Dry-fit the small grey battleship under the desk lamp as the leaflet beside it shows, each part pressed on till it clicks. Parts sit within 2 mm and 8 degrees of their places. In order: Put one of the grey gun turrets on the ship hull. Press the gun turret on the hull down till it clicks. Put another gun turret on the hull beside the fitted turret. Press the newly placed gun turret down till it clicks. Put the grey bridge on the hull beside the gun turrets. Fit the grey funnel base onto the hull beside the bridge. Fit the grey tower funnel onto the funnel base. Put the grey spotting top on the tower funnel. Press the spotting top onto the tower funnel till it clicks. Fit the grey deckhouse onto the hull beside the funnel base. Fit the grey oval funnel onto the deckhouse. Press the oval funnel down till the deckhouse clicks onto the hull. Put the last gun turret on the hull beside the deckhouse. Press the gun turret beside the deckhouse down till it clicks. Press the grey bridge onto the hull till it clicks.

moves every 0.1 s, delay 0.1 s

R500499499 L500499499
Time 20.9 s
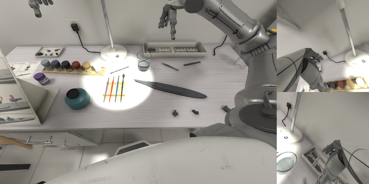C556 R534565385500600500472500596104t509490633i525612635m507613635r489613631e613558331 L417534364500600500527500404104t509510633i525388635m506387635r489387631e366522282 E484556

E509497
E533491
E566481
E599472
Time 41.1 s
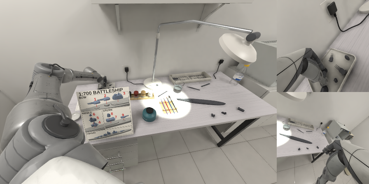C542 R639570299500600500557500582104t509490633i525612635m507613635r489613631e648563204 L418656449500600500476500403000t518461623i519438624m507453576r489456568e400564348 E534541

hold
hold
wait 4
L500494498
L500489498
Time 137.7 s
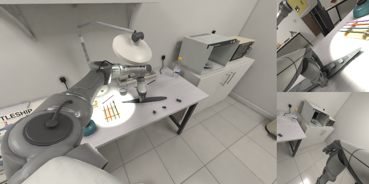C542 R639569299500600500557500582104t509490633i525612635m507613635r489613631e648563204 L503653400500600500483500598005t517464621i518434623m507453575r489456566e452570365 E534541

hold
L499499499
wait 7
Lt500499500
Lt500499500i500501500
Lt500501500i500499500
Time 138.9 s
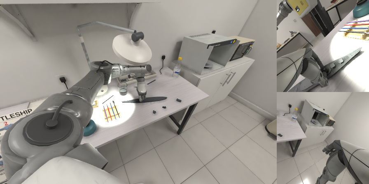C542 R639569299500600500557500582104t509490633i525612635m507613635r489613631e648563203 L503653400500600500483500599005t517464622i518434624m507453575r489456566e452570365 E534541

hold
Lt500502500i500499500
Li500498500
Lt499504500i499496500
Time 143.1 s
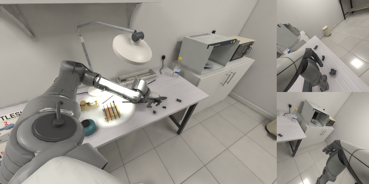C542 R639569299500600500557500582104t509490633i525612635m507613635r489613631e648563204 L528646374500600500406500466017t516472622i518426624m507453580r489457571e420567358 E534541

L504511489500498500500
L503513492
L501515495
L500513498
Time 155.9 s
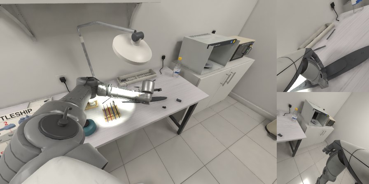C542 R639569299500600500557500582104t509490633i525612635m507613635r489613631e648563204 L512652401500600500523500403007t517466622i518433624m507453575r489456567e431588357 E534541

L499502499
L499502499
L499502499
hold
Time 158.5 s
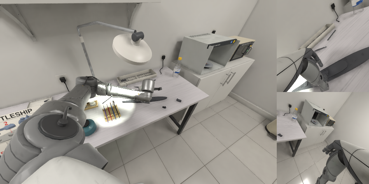C542 R639569299500600500557500582104t509490633i525612635m507613635r489613631e648563204 L512649401500600500523500403017t516473622i517425624m507453580r489457571e430586357 E534541

L511476493500507500500t501495500i501505500e503490504
L523472486500515500500t500498499i500502499e507488506
L535474480500521500500t500497499i500503499m500500498r500499498e513489507
L544482475499525500500t500499500i500501500m499500500r500499500e520493507
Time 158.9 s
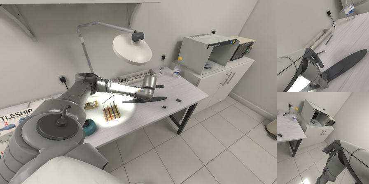C542 R639569299500600500557500582104t509490633i525612635m507613635r489613631e648563204 L519638397500600500507500400009t517467622i518431623m507453580r489457571e433580360 E534541

L548493473499524500500t500498500i500502500m500500499r500500499
L547504473500522500500m500500498r500500498
L539513476500517499500t500499500i500501500m500500501r500500501
L527520482500511499500t500500501r500500502
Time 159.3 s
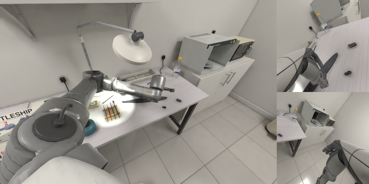C542 R639569299500600500557500582104t509490633i525612635m507613635r489613631e648563204 L537636387499600500476500403007t517466622i518432623m507453578r489456570e441581361 E534541

L515521489500506499500
L506517494500503499500e506508498
L501511498
hold
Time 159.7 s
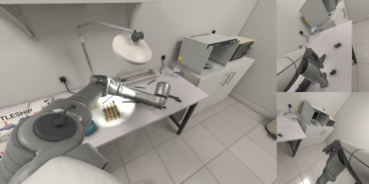C542 R639569299500600500557500582104t509490633i525612635m507613635r489613631e648563204 L545644382499600500465500406007t517466623i518432624m506453580r489456571e447587360 E534541

L499500499
hold
hold
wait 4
L502502499
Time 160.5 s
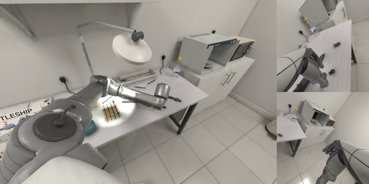C542 R639569299500600500557500582104t509490633i525612635m507613635r489613631e648563204 L545645382500600500465500406007t517466623i518432624m506453580r489456571e447587360 E534541

L506504498
L509507497
L510509497
L507512498
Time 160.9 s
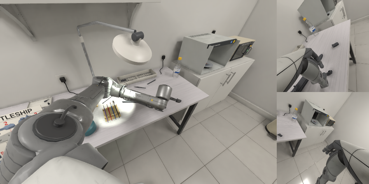C542 R639569299500600500557500582104t509490633i525612635m507613635r489613631e648563204 L548648381500600500465500406007t517466623i518432624m506453580r489456571e449589359 E534541

L503513499
L501512499
L499510499
L499507499
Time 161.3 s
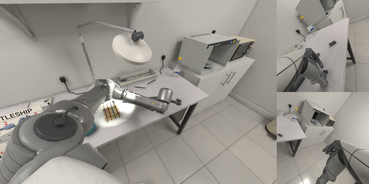C542 R639569299500600500557500582104t509490633i525612635m507613635r489613631e648563204 L550654381500600500465500406007t517466623i518432624m506453580r489456571e452593358 E534541

L499504499
hold
hold
L500499500t501497499i500501500
Lt501494500i500505500
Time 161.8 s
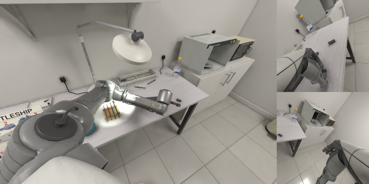C542 R639569299500600500557500582104t509490633i525612635m507613635r489613631e648563204 L550655381500600500465500406007t517466623i518432624m506453580r489456571e452594357 E534541

hold
Lt501495500i501505500
Lt501495500i501505500
Lt501495500i501505500
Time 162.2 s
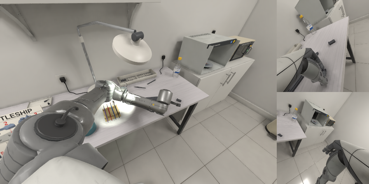C542 R639569299500600500557500582104t509490633i525612635m507613635r489613631e648563204 L550655381500600500465500406000t518460623i519436624m506453580r489456571e452594357 E534541

Lt500499500i500501500
Lt500498499i500502499m500500499r500500498
Li500502498m500500498r500500497
Lt500497499i500504498m500500497
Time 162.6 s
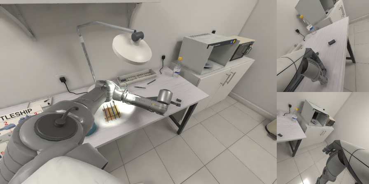C542 R639569299500600500557500582104t509490633i525612635m507613635r489613631e648563204 L550655381500600500465500406000t518458623i519438625m506453580r489456571e452594358 E534541

Lm500500497r500500498
hold
hold
L499497499
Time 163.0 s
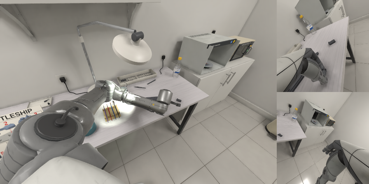C542 R639569299500600500557500582104t509490633i525612635m507613635r489613631e648563204 L550655381500600500465500406000t518458623i519439624m507453576r489456568e452594357 E534541

L499495499
L499491500
L499488500
L499487500e501490504
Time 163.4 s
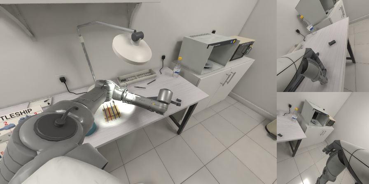C542 R639569299500600500557500582104t509490633i525612635m507613635r489613631e648563204 L550653381500600500465500406000t518458623i519439624m507453576r489456568e452592358 E534541

L499488500e502490504
L499490499e501495502
L499492499
hold
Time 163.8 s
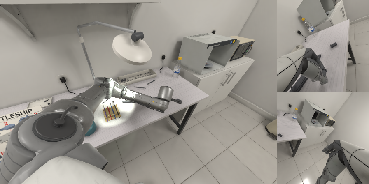C542 R639569299500600500557500582104t509490633i525612635m507613635r489613631e648563204 L550649381500600500465500406000t518458623i519439624m507453576r489456568e452590359 E534541

hold
hold
L498490501500505500500
L496482503500510500500
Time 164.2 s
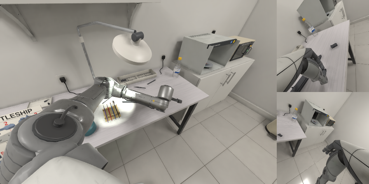C542 R639569299500600500557500582104t509490633i525612635m507613635r489613631e648563204 L550648381500600500465500406000t518458623i519439624m507453576r489456568e451589359 E534541

L492480506500519500500
L488482509500527500500
L486484512499532500500
L485487512499534500500e473467504
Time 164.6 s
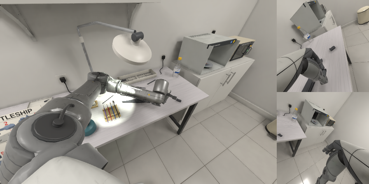C542 R639569299500600500557500582104t509490633i525612635m507613635r489613631e647563204 L547641383499600500442500419000t518458623i519439624m507453576r489456568e443581361 E534541

L485490512499535499500e477465503
L484491512499536499500e485464503
L483492512499536499500
L483494512500535500500
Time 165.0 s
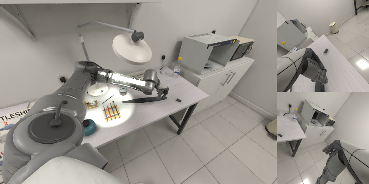C542 R639569299500600500557500582104t509490633i525612635m507613635r489613631e648563204 L541637388499600500409499459000t518458623i519439624m507453576r489456568e433567363 E534541

L483495512500534500500
L484495511500534500500
L484496510499535500500
L482498509499536500500
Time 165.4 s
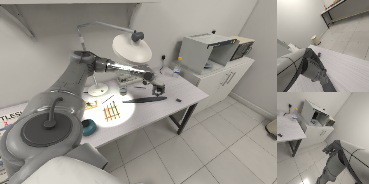C542 R639569299500600500557500582104t509490633i525612635m507613635r489613631e648563204 L534635394499600501400499510000t518458623i519439624m507453576r489456568e434557364 E534541

L481499507499536500500
L480500507499536500500
L479502506499536501500
L479504505499536501500e536508504
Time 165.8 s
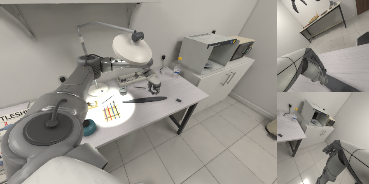C542 R639569299500600500557500582104t509490633i525612635m507613635r489613631e648563203 L527634398501600501419500559000t518458623i519439624m507453576r489456568e440563364 E534541

L478506505499535501500
L478508504500533502500
L480511502500528502500
L483514501500523502500
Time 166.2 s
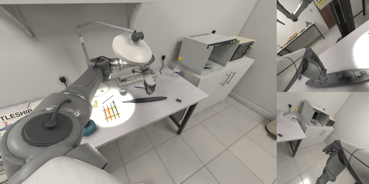C542 R639569299500600500557500582104t509490633i525612635m507613635r489613631e648563203 L518637401501600500459500591000t518458623i519439624m507453576r489456568e451566365 E534541

L488515500500515501500
L493513499500508501500
L496508498
L498502498500501501500
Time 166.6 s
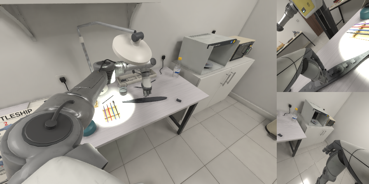C542 R639569299500600500557500582104t509490633i525612635m507613635r489613631e648563203 L513643401501600500482500598000t518458623i519439624m507453576r489456568e457570365 E534541

hold
hold
hold
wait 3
L497501499
